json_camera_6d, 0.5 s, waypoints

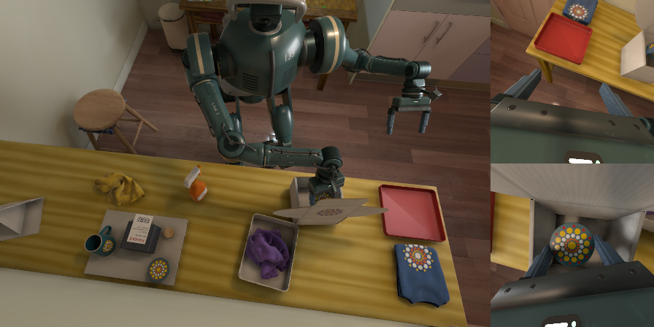R 284 129 898, 12 69 72, -94 31 -14, 77. L 596 -123 917, 3 94 33, -100 4 -1, 110. Base. Camera 979, 0 -43 -90
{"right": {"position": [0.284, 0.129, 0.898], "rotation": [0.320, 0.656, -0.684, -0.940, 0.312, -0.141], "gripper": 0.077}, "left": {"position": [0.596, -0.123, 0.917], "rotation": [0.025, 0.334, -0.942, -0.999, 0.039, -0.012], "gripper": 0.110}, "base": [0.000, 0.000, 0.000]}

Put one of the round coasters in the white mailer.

{"right": {"position": [0.284, 0.168, 0.977], "rotation": [0.319, 0.656, -0.684, -0.940, 0.311, -0.141], "gripper": 0.068}, "left": {"position": [0.596, -0.123, 0.917], "rotation": [0.025, 0.334, -0.942, -0.999, 0.039, -0.013], "gripper": 0.110}, "base": [0.000, 0.000, 0.000]}
